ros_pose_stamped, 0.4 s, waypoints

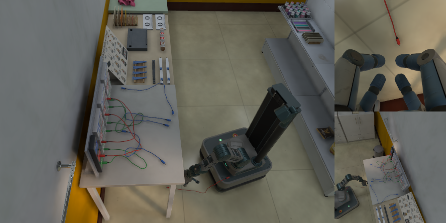R 547 59 224, 23 -24 -94, 97 1 23, 32, tips 0 -25 158, 26 0 157, 0 26 158, -25 0 157. Base. Camera 1003 763 2189, -23 -56 -79, -94 33 4
pose: {position: {x: 0.5472, y: 0.0590, z: 0.2245}, orientation: {x: 0.703, y: 0.691, z: -0.004, w: 0.169}}
gripper: {position: 0.0319}
thumb: {thumb_x: 0.0000, thumb_y: -0.0252, thumb_z: 0.1576}
index: {index_x: 0.0257, index_y: 0.0000, index_z: 0.1573}
middle: {middle_x: 0.0000, middle_y: 0.0257, middle_z: 0.1577}
ring: {ring_x: -0.0254, ring_y: 0.0000, ring_z: 0.1573}
base: {forward: 0.0000, left: 0.0000, turn_left: 0.000}

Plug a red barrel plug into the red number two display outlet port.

pose: {position: {x: 0.6190, y: 0.0238, z: 0.0874}, orientation: {x: 0.558, y: 0.793, z: 0.041, w: 0.240}}
gripper: {position: 0.0323}
index: {index_x: 0.0265, index_y: 0.0000, index_z: 0.1575}
middle: {middle_x: 0.0000, middle_y: 0.0262, middle_z: 0.1581}
ring: {ring_x: -0.0259, ring_y: 0.0000, ring_z: 0.1579}
